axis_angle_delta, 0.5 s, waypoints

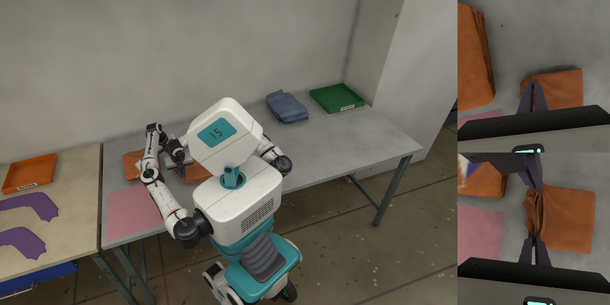R 475 29 860, 26 -10 -96, -39 -92 -1, 8. L 607 -16 853, -2 -28 -96, -32 -91 27, 5. Base. Camera -528 435 1936, 60 -43 -67, -64 -77 -8

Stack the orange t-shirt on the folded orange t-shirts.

right position: -0.1 0.0 0.0; rotation: 0.91 -0.37 0.20 2.5; gripper: 0.6
left position: 0.2 1.1 -0.4; rotation: 0.97 -0.24 -0.02 4.4; gripper: 4.7
base: 0.0 0.0 0.0
